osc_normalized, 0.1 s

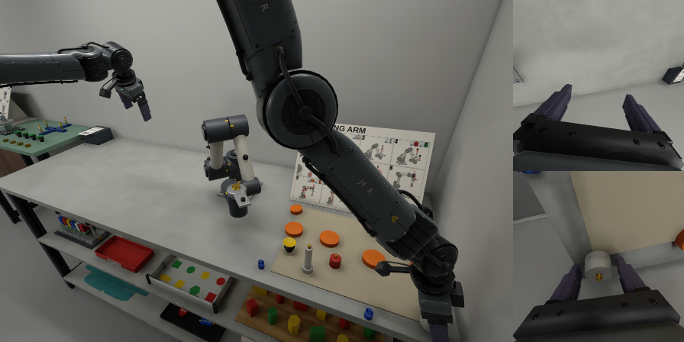R 133 -664 18, 6 -33 -94, 100 3 5, 64. L 329 336 323, 30 27 -91, 12 94 32, 94. Base. Camera -300 -473 585, 76 40 -51, 44 -90 -5

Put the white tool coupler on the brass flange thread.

[-0.002, -0.001, -0.002, 0.000, 0.000, 0.000, 0.49, 0.000, 0.000, 0.000, 0.000, 0.000, 0.000, -1.00, 0.000, 0.000, 0.000]
